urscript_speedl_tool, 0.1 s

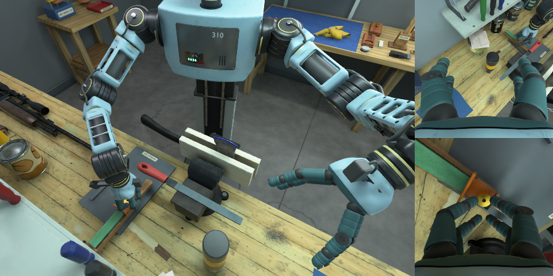R -252 692 306, 0 100 0, -8 0 100, 18, tips 18 -17 130, 19 17 130, -19 11 128, -19 -11 129. L 152 365 131, -71 67 -23, -31 0 95, 112, tips 19 66 131, 19 -66 131, -19 -66 131, -19 66 131. Base. Camera 753, 0 77 64, 100 0 0

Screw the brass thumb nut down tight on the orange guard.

speedl(in_tool([-0.002, -0.028, 0.000, -0.02, -0.01, 1.68]), a=5) # right
rq_move(247) # right
set_thumb([-0.002, -0.013, 0.005]) # right
set_index([0.000, 0.019, 0.001]) # right
set_middle([0.000, 0.000, 0.000]) # right
set_ring([0.000, 0.000, 0.000]) # right
speedl(in_tool([0.000, 0.000, 0.000, 0.00, 0.00, 0.00]), a=5) # left
rq_move(0) # left
set_thumb([0.000, 0.000, 0.000]) # left
set_index([0.000, 0.000, 0.000]) # left
set_middle([0.000, 0.000, 0.000]) # left
set_ring([0.000, 0.000, 0.000]) # left
set_base([0.000, 0.000, 0.00])
